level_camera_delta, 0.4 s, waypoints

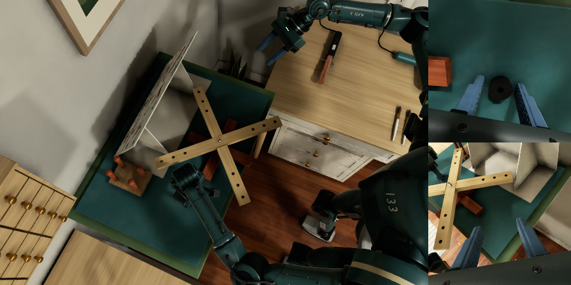R 151 899 664, -67 67 -32, -43 0 90, 51. L -91 1087 246, 0 100 -2, -53 -2 -85, 47. Base. Camera 1117, -1 93 37, 100 2 0

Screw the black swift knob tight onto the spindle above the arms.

L499500500501500499453 B500500500
